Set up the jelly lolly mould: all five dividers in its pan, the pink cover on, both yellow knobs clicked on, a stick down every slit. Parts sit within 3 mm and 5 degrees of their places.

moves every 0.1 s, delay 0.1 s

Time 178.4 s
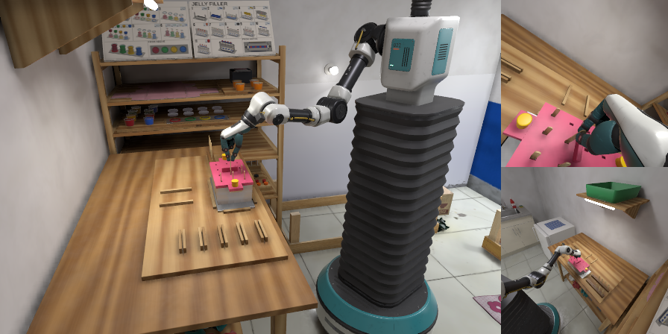C524 R480618539491599494401491493000t515540625i516553626m506545563r490543556l479541551e579584581

R501517500
R501509500
R502503499
hold
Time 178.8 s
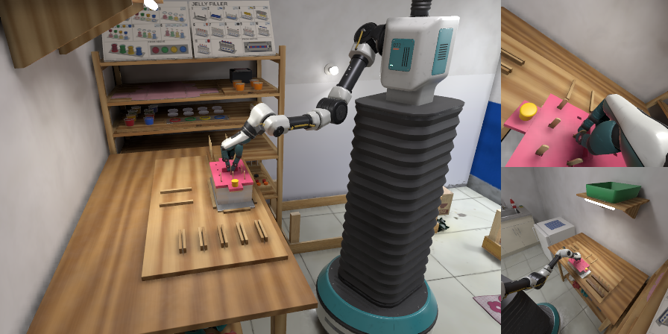C524 R480626539491599494401491493000t515540625i516553626m506545563r490543556l479541551e580585582

R502499499
hold
R501499500
Rt501503499i501497499
Rt500499500i500499500
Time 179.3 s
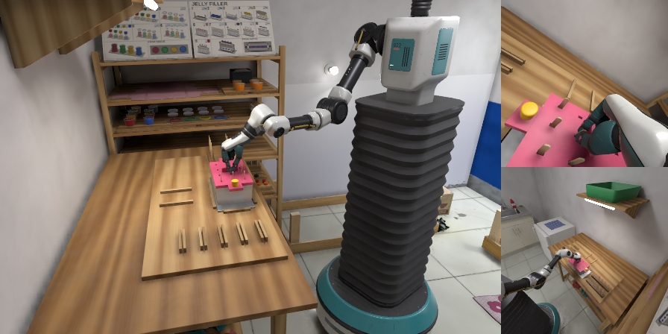C524 R480626539491599494401491493000t515540625i516553626m506545563r490543556l479541551e580585582

Rt500498500i500502500
Rt500496500i499504500
Rt500490499i498511499m500499503r500499502l500499502
Rt500490500i498512500m500499505r500498505l500499504
